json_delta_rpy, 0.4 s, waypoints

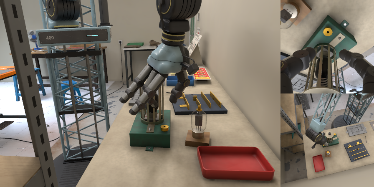R 680 395 158, -22 -9 -97, 36 -93 0, 46, tips 0 -35 176, 30 119 162, 0 34 178, -30 122 160. Base. Camera 1281 264 380, -95 9 -31, 11 99 -5

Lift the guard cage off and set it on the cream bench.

{"arm": {"position": {"x": -35.8, "y": -12.8, "z": 73.9}, "rotation": {"roll": 6.5, "pitch": -16.4, "yaw": 0.0}, "thumb": {"thumb_x": 0.0, "thumb_y": -0.2, "thumb_z": -0.1}, "index": {"index_x": 0.0, "index_y": 5.3, "index_z": -5.4}, "middle": {"middle_x": 0.0, "middle_y": -0.3, "middle_z": 0.0}, "ring": {"ring_x": 0.0, "ring_y": 4.0, "ring_z": -3.9}}, "base": {"forward": 0.1, "left": 0.0, "turn_left": 0.0}}
